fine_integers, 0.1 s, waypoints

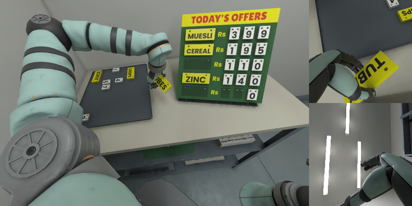R 289 -112 315, 15 44 89, 5 -90 44, 81, tips 13 -10 103, 18 89 104, 3 90 105. L 486 345 120, 67 0 -74, 68 -40 61, 43, tips 12 -11 104, 18 -66 105, 3 -67 105. Base. Head 39 42. Camera 141 54 481, 46 47 -76, 62 -78 -10
28908,-11219,31534,-2428,-7082,-30353,8060,1264,-1039,10329,1782,8905,10425,342,8967,10526,48606,34536,12022,21896,14304,8468,4270,1232,-1089,10446,1780,-6587,10513,324,-6652,10499,0,0,0,6799,7331

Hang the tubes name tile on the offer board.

28879,-11256,31537,-2490,-7144,-30368,8060,1258,-1031,10331,1785,8896,10429,337,8961,10529,49187,29163,11889,19563,16778,9018,2868,1375,-3034,10099,1742,-5255,10303,337,-6004,10383,1,10,-3,6710,7329
